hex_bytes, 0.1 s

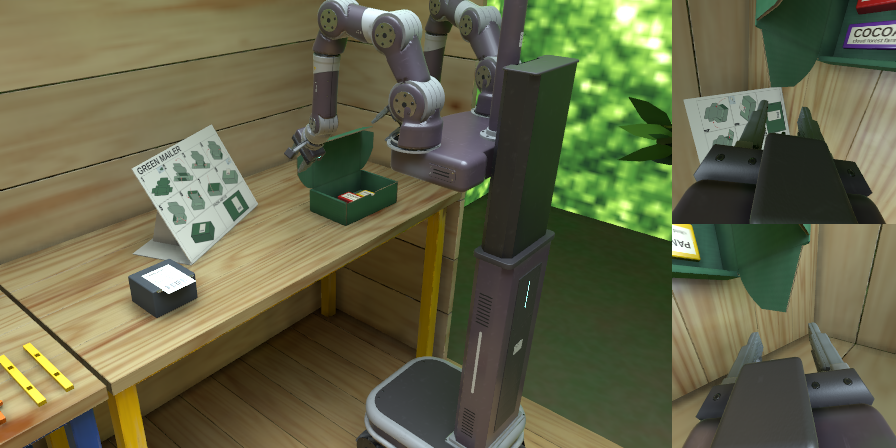R 166 619 1993, -63 71 32, -61 -71 36, 67. L -109 617 1665, -35 72 60, 50 69 -52, 44. Base. Camera 826, 0 45 90, 100 -1 0

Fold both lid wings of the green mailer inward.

81F8D18C27F17FB7D01937C674C8A282C81287B4B4800800800
